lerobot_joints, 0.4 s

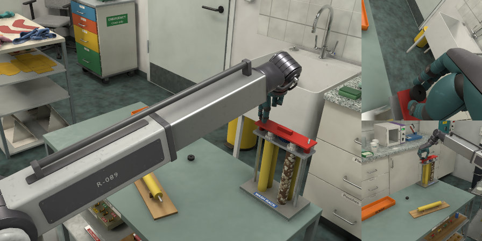R joints -10 101 261 28 -77 -50, 808 234 276, 0 0 -100, 50 87 -1, 25, tips 16 27 122, 24 66 123, 6 67 123, -8 28 65, -17 31 56. Torso joints 687. Base. Camera 146 -568 818, 37 79 -49, 91 -41 2
{"j1.pos": -10.3, "j2.pos": 100.9, "j3.pos": 261.1, "j4.pos": 28.0, "j5.pos": -76.9, "j6.pos": -50.2, "grip.pos": 27, "thumb_x.pos": 15.6, "thumb_y.pos": 26.6, "thumb_z.pos": 122.3, "index_x.pos": 24.5, "index_y.pos": 66.0, "index_z.pos": 123.4, "middle_x.pos": 6.3, "middle_y.pos": 67.3, "middle_z.pos": 123.2, "ring_x.pos": -7.6, "ring_y.pos": 28.5, "ring_z.pos": 65.3, "little_x.pos": -16.5, "little_y.pos": 31.3, "little_z.pos": 56.5, "t1.pos": 686.5, "forward.pos": 0.0, "left.pos": 0.0, "turn_left.pos": 0.0}

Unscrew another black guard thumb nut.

{"j1.pos": -16.9, "j2.pos": 101.7, "j3.pos": 214.2, "j4.pos": -4.1, "j5.pos": -64.7, "j6.pos": 6.8, "grip.pos": 37, "thumb_x.pos": 15.6, "thumb_y.pos": 22.6, "thumb_z.pos": 122.3, "index_x.pos": 23.5, "index_y.pos": 72.3, "index_z.pos": 122.6, "middle_x.pos": 6.3, "middle_y.pos": 72.3, "middle_z.pos": 123.1, "ring_x.pos": -8.6, "ring_y.pos": 29.5, "ring_z.pos": 71.3, "little_x.pos": -17.6, "little_y.pos": 32.1, "little_z.pos": 67.1, "t1.pos": 686.5, "forward.pos": 0.2, "left.pos": -0.1, "turn_left.pos": 0.0}
